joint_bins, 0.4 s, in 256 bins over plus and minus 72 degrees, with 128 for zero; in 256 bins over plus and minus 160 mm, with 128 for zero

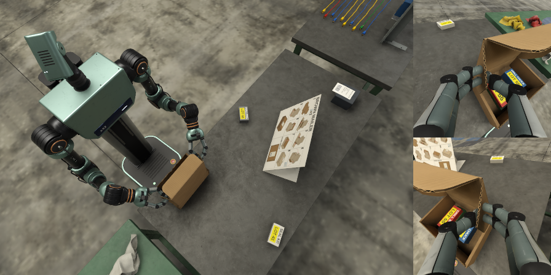R joints -4 8 128 36 -74 72, 511 -140 997, 65 50 -56, 53 -84 -13, 0, tips 0 -8 146, 12 8 146, -12 7 147. L joints -3 5 127 36 -75 69, 514 130 997, 64 -52 -56, -55 -82 13, 0, tips 0 9 146, 12 -6 147, -12 -6 146. Torso joints 751. Base. Camera 825 -113 2093, -29 29 -91, 79 61 -6

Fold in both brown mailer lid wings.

101 115 129 136 169 112 0 128 128 128 128 128 128 128 130 129 102 116 129 137 168 113 0 128 128 128 128 128 128 128 127 129 128 128 128 128
